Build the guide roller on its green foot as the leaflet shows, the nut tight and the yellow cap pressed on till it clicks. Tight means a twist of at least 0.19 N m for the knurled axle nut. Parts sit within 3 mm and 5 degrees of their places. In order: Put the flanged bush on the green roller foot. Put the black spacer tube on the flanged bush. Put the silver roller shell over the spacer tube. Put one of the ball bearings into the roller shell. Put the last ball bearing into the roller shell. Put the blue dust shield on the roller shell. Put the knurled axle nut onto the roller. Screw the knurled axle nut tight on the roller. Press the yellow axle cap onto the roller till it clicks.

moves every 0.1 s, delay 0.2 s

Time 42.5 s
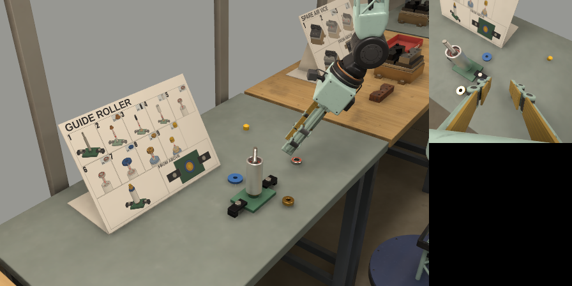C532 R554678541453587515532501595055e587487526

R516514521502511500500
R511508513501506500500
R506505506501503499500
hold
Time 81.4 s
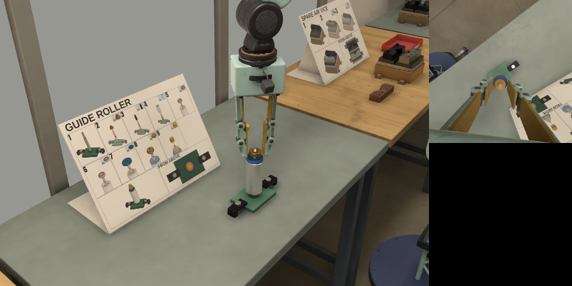C532 R523663510500600500402500482042e589482531

R500500500500457500500
R500500500500458500500
R500500500500458500500
R500500500500458500500
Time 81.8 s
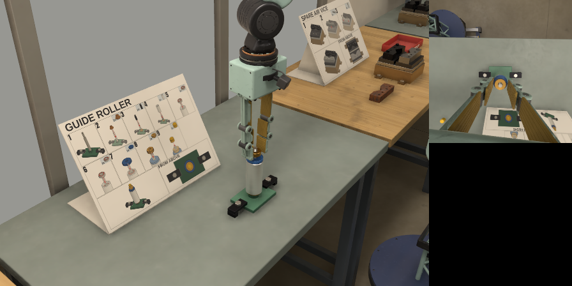C532 R523663510500600500431500427042e589482531

R500500500500458500500
R500500500500458500500
R500500500500467500500
R500500500500483500500
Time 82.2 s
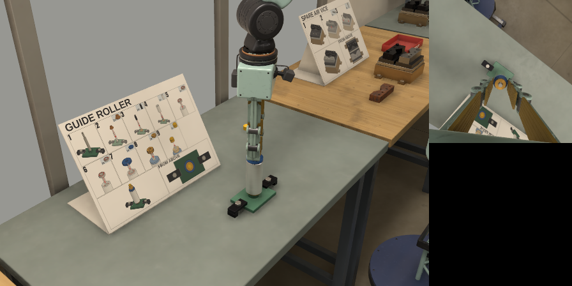C532 R523663510500600500486500401042e589482531

hold
hold
R500500500500501500460
R500500500500501500460
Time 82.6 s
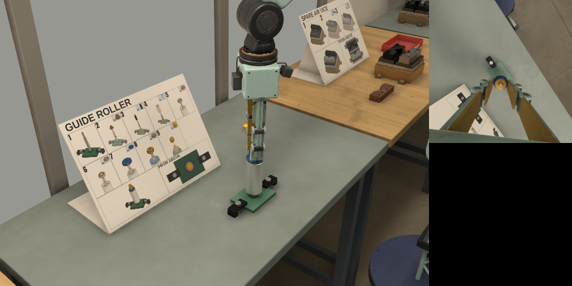C532 R523663510500600500509500400042e589482531

R500500500500500500460
R500500500500500500464
hold
hold
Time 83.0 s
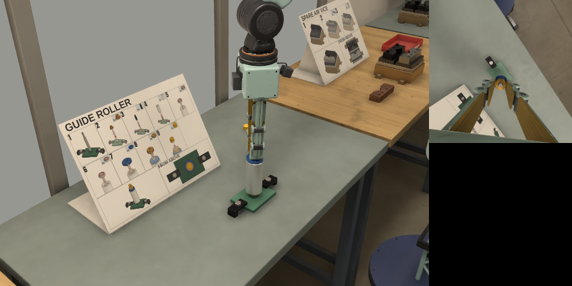C532 R523663510500600500509500400031e589482531

R500500500500509500500
R500500500500526500500
R500500500500538500500
R500500500500542500500
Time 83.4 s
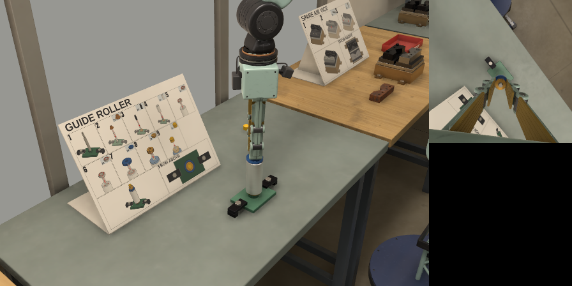C532 R523663510500600500499500400030e589482531

R500500500500543500500
R500500500500543500500
R500500500500542500500
R500500500500542500500
